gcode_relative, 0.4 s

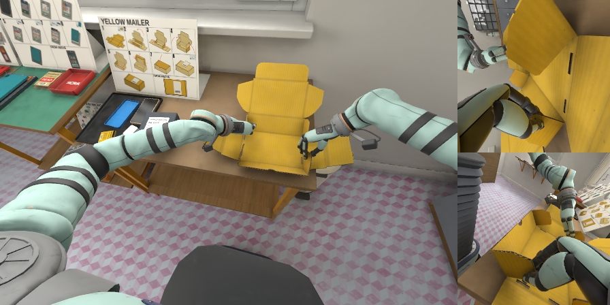R 512 -124 758, -27 1 -96, 4 100 0, 0, tips 12 32 104, 18 41 105, 2 42 105. L 592 83 759, 75 -1 -67, -1 100 -3, 0, tips 11 -34 103, 18 -43 105, 4 -44 105. Base. Head 14 45. Camera 198 20 1243, 49 17 -86, 24 -97 -6

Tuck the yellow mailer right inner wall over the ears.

T1 G91 G1 X12.5 Y0.5 Z-10.1 A0.0 B0.0 C0.0 S0.4
T2 G91 G1 X-13.1 Y-11.5 Z-9.0
T2 M100 (middle) 0.5 1.4 -0.5
